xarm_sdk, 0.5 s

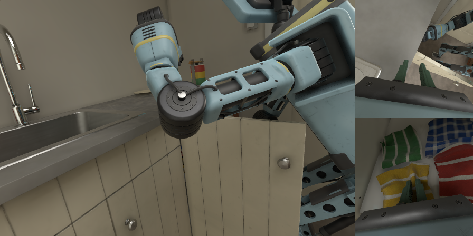R 605 20 543, 73 10 -67, 13 -99 0, 11. L 473 253 1011, 8 -46 -88, -98 -17 0, 30. Base. Camera 99 819 1064, 53 -80 -26, -85 -52 -12
right.set_servo_cartesian([604.5, 19.5, 543.0, -179.6, -47.8, 7.3])
right.set_gripper_position(88)
left.set_servo_cartesian([473.0, 252.6, 1011.3, 180.0, -28.0, -80.0])
left.set_gripper_position(233)
base.move(0.0, 0.0, 0.0)

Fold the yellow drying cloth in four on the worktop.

right.set_servo_cartesian([603.3, 19.8, 544.6, -180.0, -47.4, 7.6])
right.set_gripper_position(42)
left.set_servo_cartesian([473.6, 252.7, 1011.0, 179.9, -28.0, -80.0])
